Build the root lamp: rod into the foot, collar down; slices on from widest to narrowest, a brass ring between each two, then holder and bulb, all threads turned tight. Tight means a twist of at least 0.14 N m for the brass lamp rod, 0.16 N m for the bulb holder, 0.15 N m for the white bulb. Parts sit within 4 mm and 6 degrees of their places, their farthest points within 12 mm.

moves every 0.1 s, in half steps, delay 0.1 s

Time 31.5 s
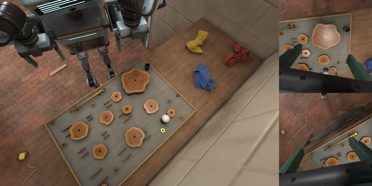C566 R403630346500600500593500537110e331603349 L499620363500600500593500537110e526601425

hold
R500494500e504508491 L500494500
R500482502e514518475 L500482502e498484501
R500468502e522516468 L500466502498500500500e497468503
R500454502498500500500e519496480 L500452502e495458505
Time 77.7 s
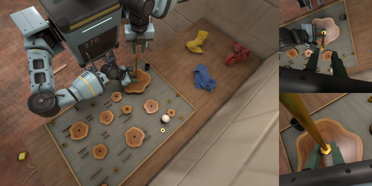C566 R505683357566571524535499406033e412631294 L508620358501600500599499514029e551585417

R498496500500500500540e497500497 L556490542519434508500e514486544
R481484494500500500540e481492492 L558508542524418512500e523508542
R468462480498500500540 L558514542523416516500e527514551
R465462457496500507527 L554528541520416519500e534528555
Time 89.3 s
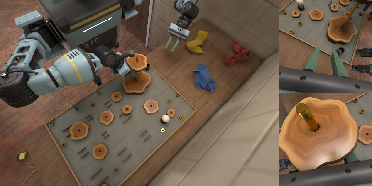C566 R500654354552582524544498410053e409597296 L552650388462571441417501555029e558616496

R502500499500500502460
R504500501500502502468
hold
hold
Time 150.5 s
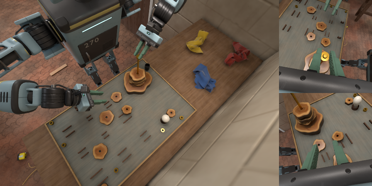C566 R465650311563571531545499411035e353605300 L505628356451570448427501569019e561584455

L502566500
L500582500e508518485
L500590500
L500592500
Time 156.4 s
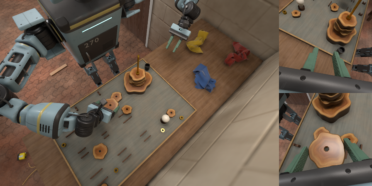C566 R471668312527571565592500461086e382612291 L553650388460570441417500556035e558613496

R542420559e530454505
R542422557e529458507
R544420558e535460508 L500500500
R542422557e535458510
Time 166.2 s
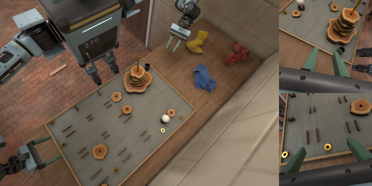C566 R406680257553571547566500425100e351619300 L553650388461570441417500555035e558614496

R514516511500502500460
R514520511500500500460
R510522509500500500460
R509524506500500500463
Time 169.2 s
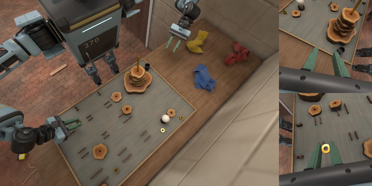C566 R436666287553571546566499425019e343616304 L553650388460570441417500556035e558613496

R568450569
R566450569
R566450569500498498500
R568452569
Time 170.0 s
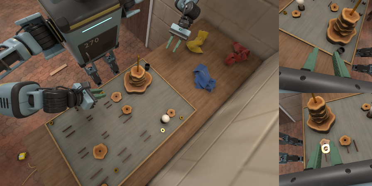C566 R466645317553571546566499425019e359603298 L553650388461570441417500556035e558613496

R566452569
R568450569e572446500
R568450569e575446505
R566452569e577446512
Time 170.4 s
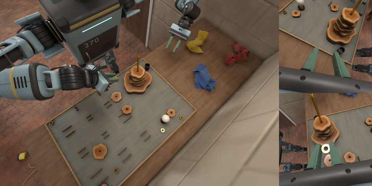C566 R481634333553571546567499425019e374592297 L553650388461570441417500556035e558613496

R566454569
R568448569
R567458567
R561468564
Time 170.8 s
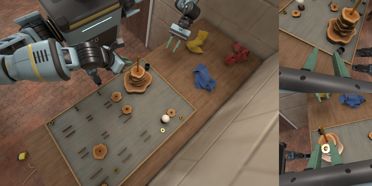C566 R497624348553571546566499425019e391581300 L553650388460570441417500556035e558613496

R553484555e559468528
R535504535
R519518517
R507514506
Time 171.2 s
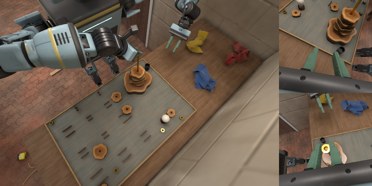C566 R507622358553571546566499425019e405574305 L553650389460570441417500555035e558613496

R500508500
hold
hold
R500500500
hold
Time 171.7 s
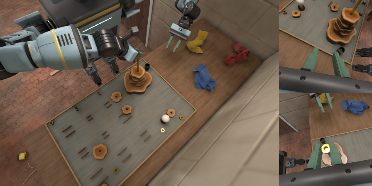C566 R507624358553571546566499425019e406575305 L553650388461570441417500555035e558613496

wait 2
R501502502
R501508502
R500512500
R500510500
R500506500
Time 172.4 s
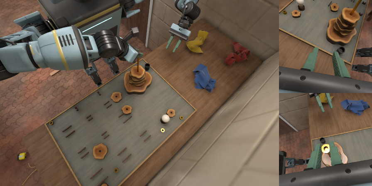C566 R507625359553571546566499425019e406575305 L553650388461570441417500555035e558613496

hold
hold
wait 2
R500504500
R500512500
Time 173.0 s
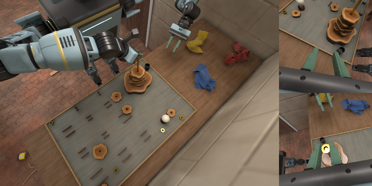C566 R507626359553571546566499425019e407575305 L553650388461570441417500556035e558613496

R498516500
R498512500
hold
hold
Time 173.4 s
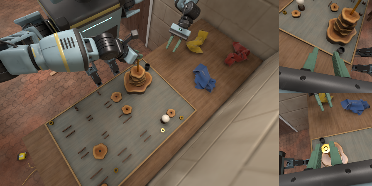C566 R507627359554570547566499425019e406576305 L553650388461570441417500556035e558613496

R500504500
R500496500
R498492500
R498492500
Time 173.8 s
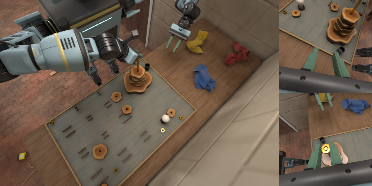C566 R507627359553571547566499425019e407576305 L553651388460570441417500556035e558613496

R500500500
R500506500
R500510498
R500508498
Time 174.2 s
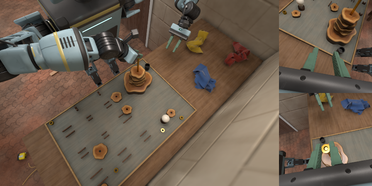C566 R507627359553571546566499425019e406576305 L553650388461570441417500556035e558613496

R500504500
hold
hold
R500518500
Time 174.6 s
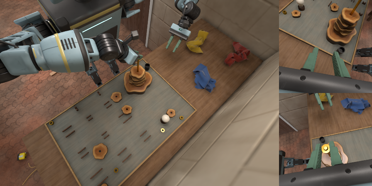C566 R507628358553571546566499425019e407576305 L553650388461570441417500555035e558613496

R500538500
R500556500
R500570500e518520494
R500578500e520520494
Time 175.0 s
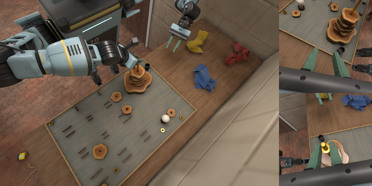C566 R507637359553571546566499425019e408579304 L553650388461570441417500555035e558613496

R500580500e524522495
R498570500e523520497
R498558500e519518496
R500542498e515512499
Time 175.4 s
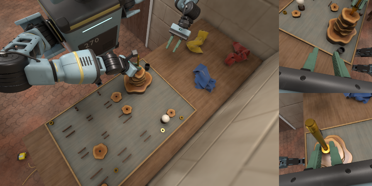C566 R507653359553571547567499425019e413583302 L553650388461570441417500555035e558614496

R500528500
R500512500
hold
hold
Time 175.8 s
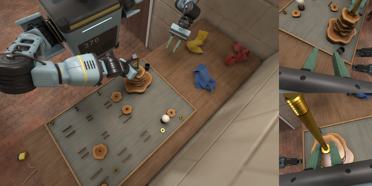C566 R507658359554570547566499425019e415585302 L553650388461570441417500556035e558613496

hold
R500502500500500502540
R500502500500500502540
R500502500500500500540
R500500498500500500540
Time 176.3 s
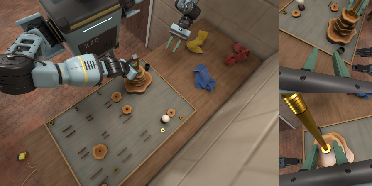C566 R507659359553571547566500425042e415585302 L553650388460570441417500556035e558613496

R500500500500500500540
R500498500500500500540
R500500500500500500532
hold
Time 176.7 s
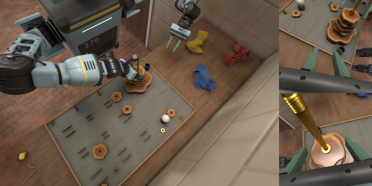C566 R507659359553571547566500425099e415586302 L553650388461570441417500556035e558613496

R500500500
hold
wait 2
R493490494
R480472481
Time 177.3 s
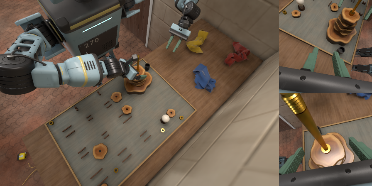C566 R506659358553571547566500425110e415586302 L553650388461570441417500555035e558613496

R465464463500502500500
R454472442500506500500
R454490426500510500500
R456510414500512500500
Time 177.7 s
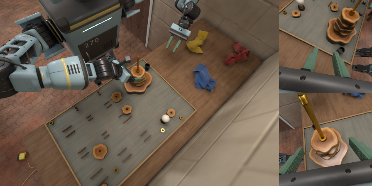C566 R498652348555570545564499423110e403586299 L553650388460570441417500556035e558613496

R460524407500512500500
R461530405500512502500e431534486
R458530406500512502500
R458528406500512500500
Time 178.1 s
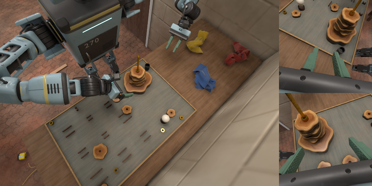C566 R489657328559571540556500417110e386593295 L553650388460570441417500555035e558614496

R458528406500512500500
R461528405500512500500
R460528407500512502500e458528503
R460528407498512501500e464524504
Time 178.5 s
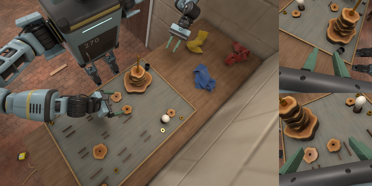C566 R480663307562570534549500413110e373603294 L553650388461570441417500555035e558614496

R460528407498512500500e470526503
R458532406500512500500e475528502
R459528404500512500500
R459528404500512500500
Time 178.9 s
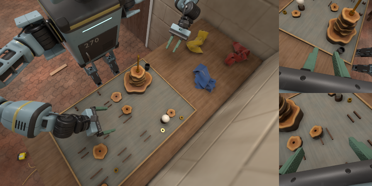C566 R471670286565571528541499409110e365609295 L553650388460570441417500555035e558613496

R460526407500512500500
R460528407500512502500
R462528409498512501500
R464526416498512500500e512514494
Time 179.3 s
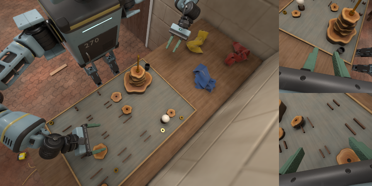C566 R462676265567571522532500405110e363614295 L553650388461570441417500555035e558614496

R469522429500510500500
R476516445
R486510464
R495504485500502500500
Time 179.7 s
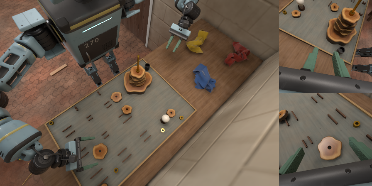C566 R455680251568571519527500404110e366618294 L553650388461570441417500555035e558614496

hold
hold
hold
R516514504500500500481
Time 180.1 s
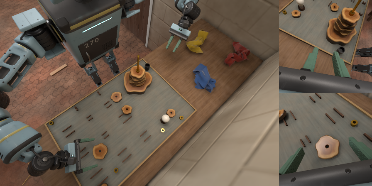C566 R455680250568571518526500404110e367618293 L553650388461570441417500556035e558614496

R531528507
R527544506
R516550504
R506544501
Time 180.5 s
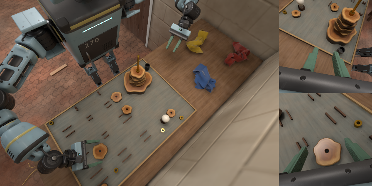C566 R460688251568571519527500404091e371621292 L553650388460570441417500555035e558614496

R502530500
R500516500
hold
R500500500
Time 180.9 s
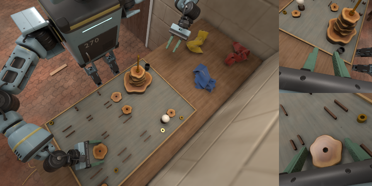C566 R461693252568571518527500404091e373625292 L553650388461570441417500556035e558614496

hold
R498500500500500500460
R498500500500500500460
R500500500500500500460
R500500500500500500490
R500500500500500500490
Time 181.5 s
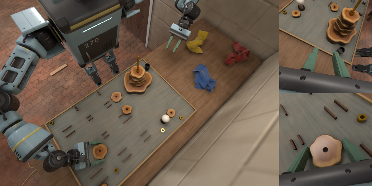C566 R460693252568571518527500404080e373625292 L553650388461570441417500555035e558614496

R500500500500500500490
R500496500
R501474502
R504450509e490470500
R515440532500498500500e483458504
R526438555500494500500
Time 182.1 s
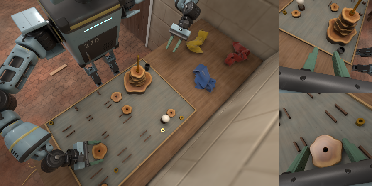C566 R461688252568571518526499404080e371621292 L553650388461570441417500556035e558614496

R531440571500492500500
R533442580500492500500
R536442582500492500500
R537444580502494500500
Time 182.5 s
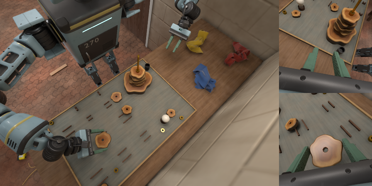C566 R467675267567571521531499405080e367613294 L553650388460570441417500556035e558613496

R537444580502494500500e503460505
R535442580500492500500
R534442582500492500500
R536444582500492498500
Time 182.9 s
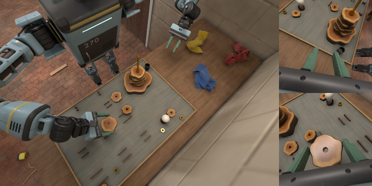C566 R475662285566571525536499407080e368605295 L553650388460570441417500556035e558613496

R535444580500492498500
R535444580502492500500e527452506
R537442580502494500500
R536442582500494500500
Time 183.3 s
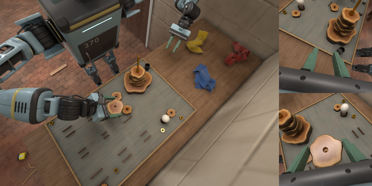C566 R483650303565571529541500409080e372596296 L553650388461570441417500556035e558613496

R534446582500492500500
R535444580500492500500
R535442578500492500500
R537442580500492498500e542450522
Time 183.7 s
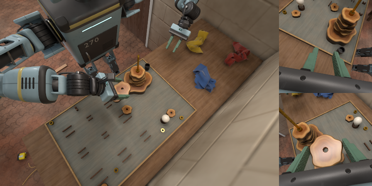C566 R491637321563571532546500411080e380586298 L553650388460570441417500556035e558613496

R536444582500494498500
R534446582500494500500
R536450584500494500500
R538468585502494500500
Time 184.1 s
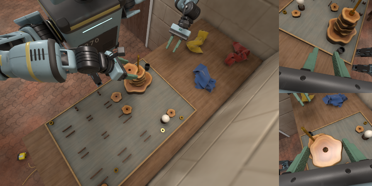C566 R499625339561571535550499413080e390575304 L553650388461570441417500555035e558614496

R535484578
R530496566
R519510543
R510520521
